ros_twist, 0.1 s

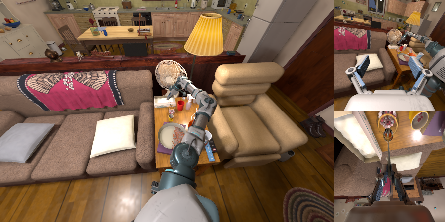R 275 -789 208, 47 12 -88, -23 97 1, 8. L 476 193 531, 6 -100 -7, -98 -7 17, 96. Base. Head -72 50. Camera 62 -77 913, 19 -61 -77, -95 -31 0

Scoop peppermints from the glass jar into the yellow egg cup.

right_twist: {linear: {x: -0.017, y: -0.006, z: -0.081}, angular: {x: 0.05, y: -0.21, z: 0.02}}
right_gripper: {position: 0.000}
left_twist: {linear: {x: 0.000, y: 0.000, z: 0.000}, angular: {x: 0.00, y: 0.00, z: 0.00}}
left_gripper: {position: 0.096}
cmd_vel: {linear: {x: 0.000, y: 0.000}, angular: {z: 0.00}}
head: {pan: 0.00, tilt: 0.00}
